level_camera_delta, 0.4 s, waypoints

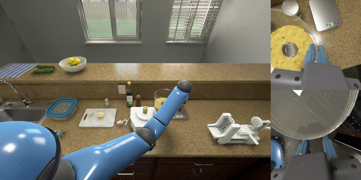R 637 632 -209, 43 90 -8, 68 -38 -63, 33. L 279 547 564, 14 89 44, 89 8 -44, 10. Base. Head 25 38. Camera 1768, 0 62 79, 100 0 0

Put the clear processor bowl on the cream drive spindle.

R499499499500500500468 L373493537499468492490 B500500500 E499500
